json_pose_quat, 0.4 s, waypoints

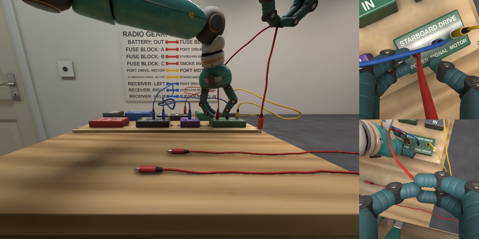R 485 -204 261, 40 13 -91, 27 -96 -2, 0, tips 0 -6 129, 12 3 130, -12 4 130. L 585 -128 61, 30 -25 -92, -48 -87 8, 23, tips 0 21 146, 12 -19 146, -12 -19 147. Base. Head 0 13. Camera 191 0 124, 98 0 -22, 0 -100 0
{"right": {"position": [0.485, -0.204, 0.261], "rotation": [0.041, -0.968, -0.129, -0.213], "gripper": 0.000, "thumb": [0.000, -0.006, 0.129], "index": [0.012, 0.003, 0.130], "middle": [-0.012, 0.004, 0.130]}, "left": {"position": [0.585, -0.128, 0.061], "rotation": [0.088, 0.951, -0.237, 0.177], "gripper": 0.023, "thumb": [0.000, 0.021, 0.146], "index": [0.012, -0.019, 0.146], "middle": [-0.012, -0.019, 0.147]}, "base": [0.000, 0.000, 0.000], "head": [0.000, 0.219]}

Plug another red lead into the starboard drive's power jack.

{"right": {"thumb": [0.000, -0.002, 0.126], "index": [0.012, 0.001, 0.129], "middle": [-0.012, 0.001, 0.129]}, "left": {"position": [0.552, -0.112, 0.088], "gripper": 0.022}}
